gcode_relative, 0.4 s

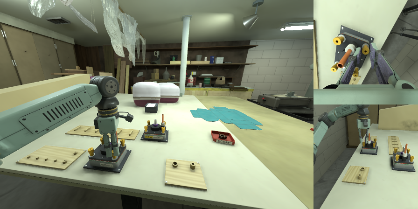R 630 -6 92, 0 0 -100, -99 17 0, 24. Base. Camera 243 -35 377, 89 -36 -28, -37 -93 0

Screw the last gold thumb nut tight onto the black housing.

G91 G1 X0.0 Y0.0 Z0.0 A0.0 B0.0 C47.0 S23.6
